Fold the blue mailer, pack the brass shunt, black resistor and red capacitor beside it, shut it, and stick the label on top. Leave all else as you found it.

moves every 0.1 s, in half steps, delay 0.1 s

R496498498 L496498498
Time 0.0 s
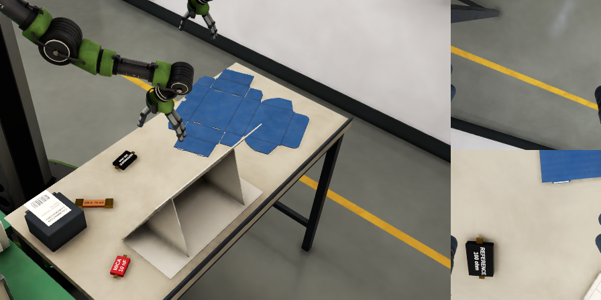C544 R457782558500600500594500465126t500425646i512574647m488574647e391699552 L481782711500600500406500535126t500575645i512426647m488426647e418706675

R497492500e506488500 L496492498
R497478500e506476500 L496478498e504478502
R497464500e506462500 L497464500e506462500
R496460498e506454500 L497458500e506454500
R496468498e507460499 L497466500e507462502
R496482498e507476499 Le506478500
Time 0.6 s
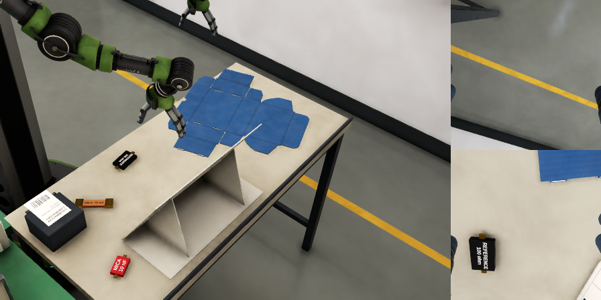C544 R457776558500600500594500465126t500425646i512574647m488574647e391693552 L481776711500600500406500535126t500575645i512426647m488426647e418700675

Re506488500
hold
hold
B501501500
B505507500
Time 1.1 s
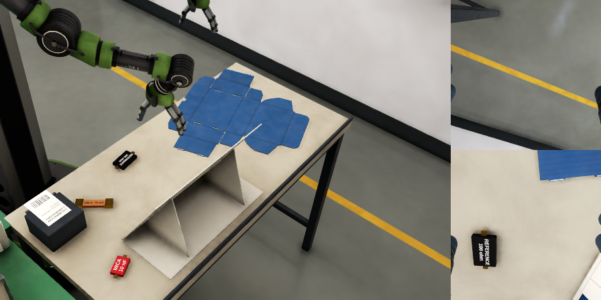C544 R458775558500600500594500465126t500425646i512574647m488574647e392692552 L481775711500600500406500535126t500575645i512426647m488426647e419699676

B511515500
B518524500
B524532500
B530539500
B534545499
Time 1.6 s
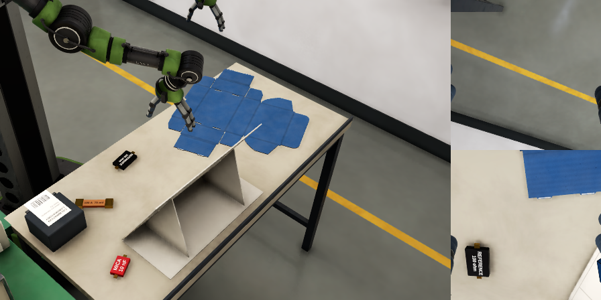C544 R469775565500600500594500465126t500425646i512574647m488574647e407691561 L493774718500600500406500535126t500575645i512426647m488426647e434698685

B536549499
B538551500
B539552500
B539552500
B538551499
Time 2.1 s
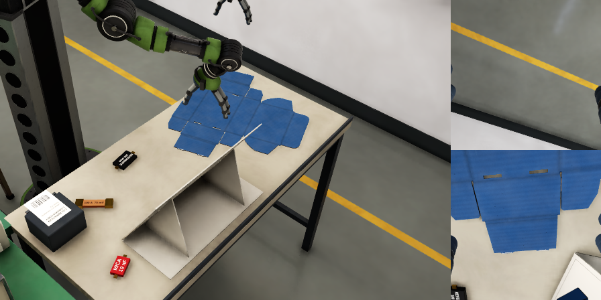C544 R499775584500600500594500465126t500425646i512574647m488574647e436692580 L523775737500600500406500535126t500575645i512426647m488426647e463699704

B536547499
B532542500
B527536500
B521529500
B516521500
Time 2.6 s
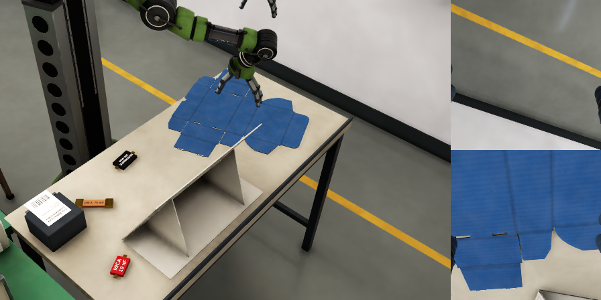C544 R524775600499600500594500465126t500425646i512574647m488574647e458692595 L548775753499600500406500535126t500575645i512426647m488426647e485699718

B509513500
hold
hold
L495494497
hold
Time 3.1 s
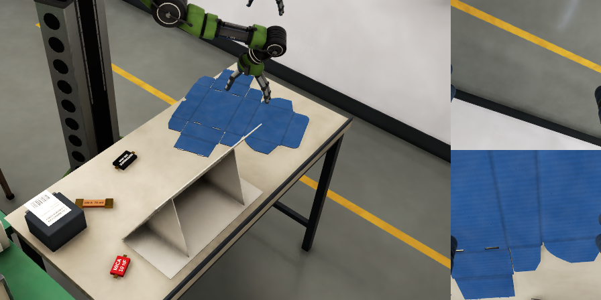C544 R528775603500600500594500465126t500425646i512574647m488574647e461692597 L552775756500600500406500535126t500575645i512426647m488426647e489699720

hold
hold
hold
hold
hold
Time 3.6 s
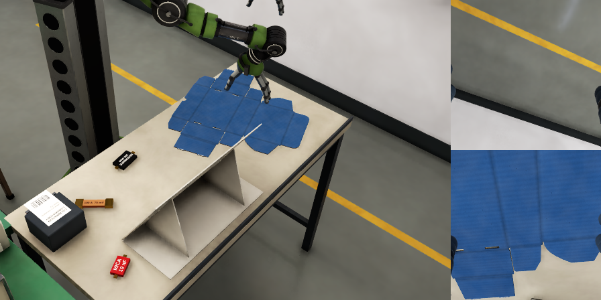C544 R528775603500600500594500465126t500425646i512574647m488574647e462692597 L553775756500600500406500535126t500575645i512426647m488426647e489699721

hold
hold
hold
R497498500
hold
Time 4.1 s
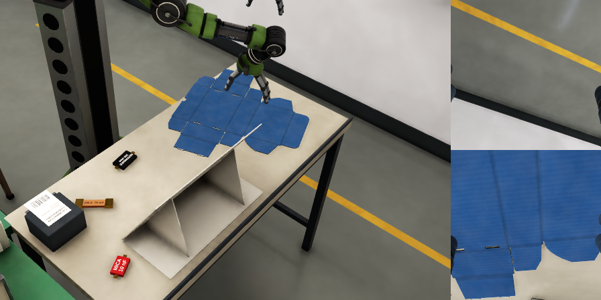C544 R528775603500600500594500465126t500425646i512574647m488574647e462692597 L552775756500600500406500535126t500575645i512426647m488426647e489699721

hold
hold
hold
hold
hold
hold
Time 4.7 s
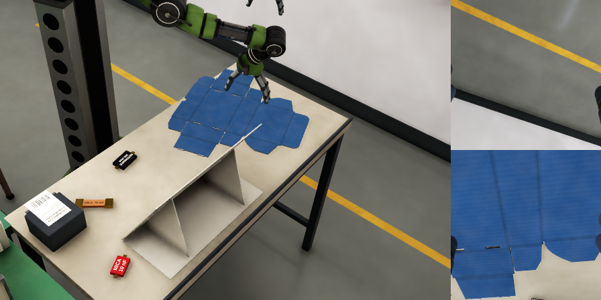C544 R528775603500600500594500465126t500425646i512574647m488574647e462692597 L552775756500600500406500535126t500575645i512426647m488426647e489699721

hold
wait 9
R479522521495498491500t500501500i500499500m500499500 L504524465499488496500t500498500i500502500m500502500
R457544545489496481500t500510500i500490500m500490500 L511550430498476489500t500490500i500510500m500510500
R434554562485496473500t500512500i500488500m500488500 L513570405497468487500t500488500i500512500m500512500
R423544561486498472500t500511499i500489499m500489499 L512570397498464486500t500489500i500511500m500511500
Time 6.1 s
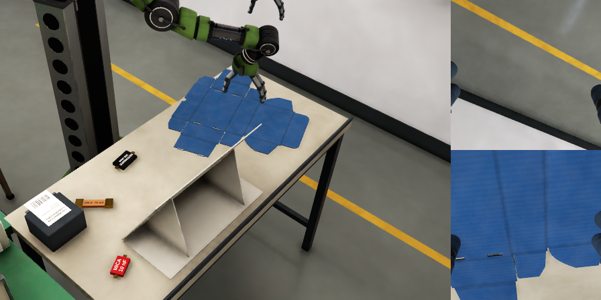C544 R523781609508599495594490467114t500434646i512565647m488565647e450702601 L554782747504600499403505524114t500566646i512435647m488435647e489699718

R412532557489498472500t500510499i500490499m500490499 L507562391497462487500t500497500i500502500m500502500
R407524554491500471500t500511500i500489500m500489500 L499552385498460489500t500486502i500510502m500510502
R404520551492500472500t500512500i500488500m500488500 L489540380495458491500t500497500i500502500m500502500
R403516550493500474500t500512499i500488498m500488498 L478528376496458493500t500487501i500511501m500511501
R403514550493500474500t500512495i500488494m500488494 L470516376496458495500t500504499i500498499m500498499
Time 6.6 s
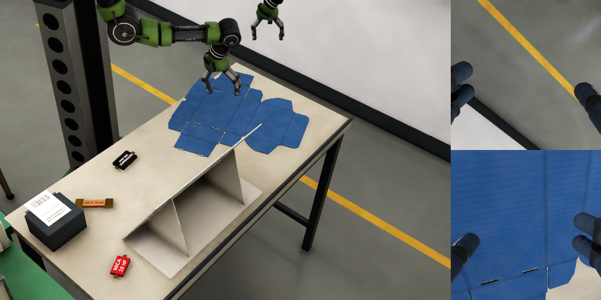C544 R504787621529595487589468469079t500451645i512547646m488547646e420716603 L554794721512599500401512494093t500554647i512445648m488445648e485704709

R403512550493500474500t500513489i500487488m500487488 L464508375496458498500t500495500i500504500m500504500
R406514547493500477500t500513486i500487487m500487487 L461502378496458501500t500507499i500496499m500496499
R410518546495500478500t500511489i500490490m500490490 L459496379496458501500t500505499
R422522541497500481500t500504499i500498499m500498499 L456492379496458501500i500496499m500496499
R432526535498500483500t500500498i500500499m500500499 L454490379496460501500
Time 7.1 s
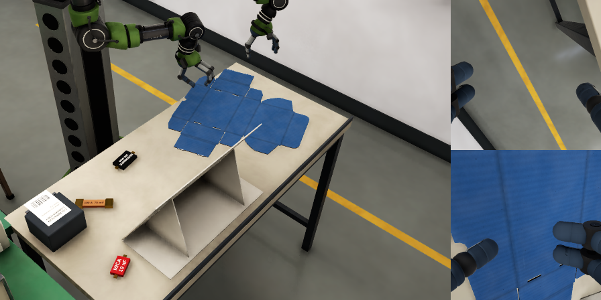C544 R484790632545587482582451471044t500469631i512530632m488530632e397719598 L546795694512599502408512462098t500558646i512443647m488443647e473711700

R451530526500500487500t500501499i500496498m500496498 L452488380496460501500
R465534517t500510494i500489495m500489495 L453488382497460503500
R481538509499500496500t500500499i500499499m500499499 L453490382495460504500
R491536505t500499500 L453490382495460504500
R497524503t500497501 L451492381494460502500
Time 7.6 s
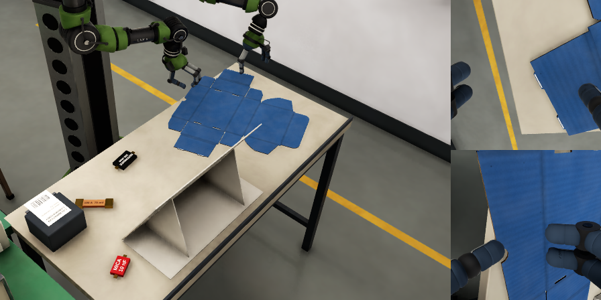C544 R477798636551584481579446471038t500471629i512526630m488526630e393719595 L536793667509600504424509436100t500559646i512442647m488442647e462715694

R498512501 L451492381495460504500
L449494383495460504500
L449496383495460504500
L448502384494462505500
L449508386494464505500
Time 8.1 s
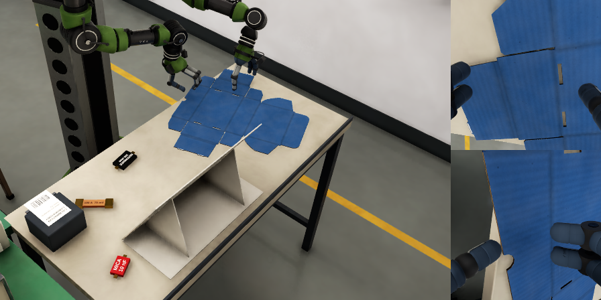C544 R477799636551584481579446471040t500471629i512528630m488528630e394719596 L525792641505600503447505416100t500559646i512442647m488442647e456716690

L451518394494466505500
L457528407495470504500
L469536434495478504500
L482542460497486503500
L488542484
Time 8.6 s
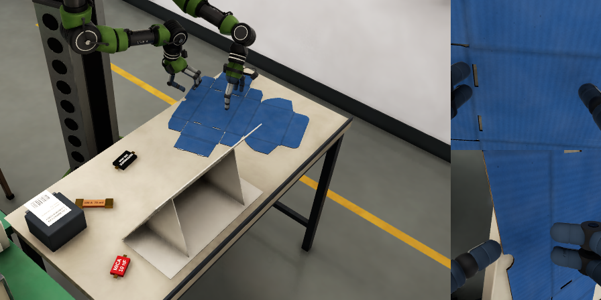C544 R477799636551584481579446471040t500471629i512528630m488528630e394719596 L517798623500600501465501406100t500559646i512442647m488442647e455716686

L493538495
L491534502
L488532505
L488534508
hold
